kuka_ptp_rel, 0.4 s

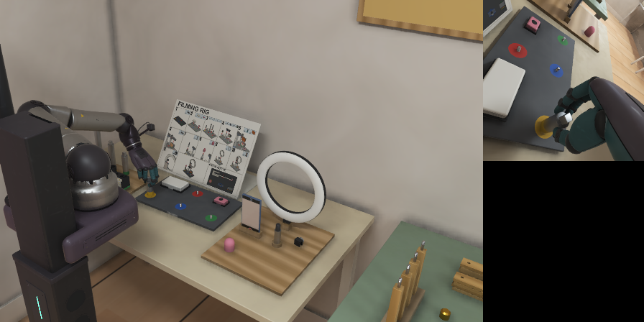R joints -78 85 -69 86 45 74 105, 457 194 813, 1 0 -100, -16 -99 0, 17, tips 13 30 124, 24 62 126, 6 61 125, -10 42 56, -22 42 51. Torso joints 704. Base. Camera -679 -1016 1781, 72 50 -47, 58 -81 2

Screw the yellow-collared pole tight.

PTP_REL {A1 10.34, A2 -0.07, A3 1.29, A4 -7.77, A5 8.12, A6 15.40, A7 25.62}
GRIP(1.6)
SET_thumb({thumb_x 1.0, thumb_y -0.3, thumb_z 0.6})
SET_index({index_x 0.0, index_y -1.0, index_z -0.7})
SET_ring({ring_x 0.5, ring_y 1.5, ring_z -1.6})
